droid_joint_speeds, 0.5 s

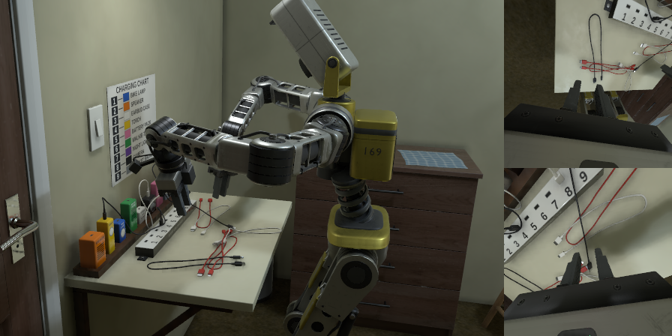R joints 97 31 -112 117 77 -68 111, 394 -87 104, 17 3 -98, -38 -92 -10, 27. L joints 107 77 -105 106 115 -87 28, 374 316 213, -10 -34 -93, 1 -94 35, 27. Torso joints 426. Base. Camera -22 1434 672, 19 -94 -29, -98 -21 3

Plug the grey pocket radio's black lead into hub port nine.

[-0.17, -0.17, -0.06, -0.16, -0.02, 0.12, 0.13, 0.76, 0.00, 0.00, 0.00, 0.00, 0.00, 0.00, 0.00, 0.76, 0.000, 0.000, 0.000, 0.000]
